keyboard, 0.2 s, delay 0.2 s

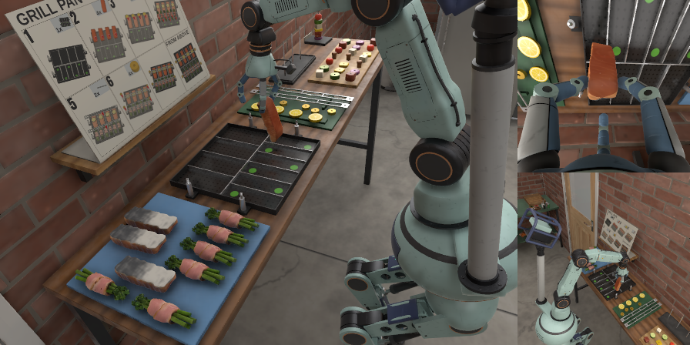R -43 545 1023, -6 100 -3, -81 -7 -58, 67, tips 0 -31 146, 23 18 152, -55 32 146. Base. Camera 692, -6 62 78, 100 10 0

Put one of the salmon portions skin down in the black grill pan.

> a20 f5 w10 q1 j1 x15
